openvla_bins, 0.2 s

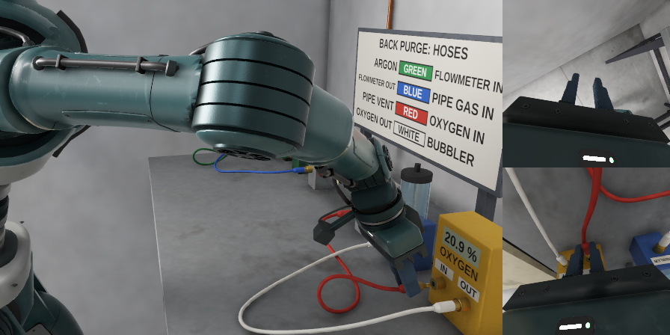R 231 171 708, 40 84 36, -22 -30 93, 13. L -671 -151 1394, 19 75 63, 89 14 -43, 28. Base. Camera 1288, 0 -95 -31

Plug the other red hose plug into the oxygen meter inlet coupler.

133 127 129 128 128 129 1 128 128 128 128 128 128 64 128 128 128
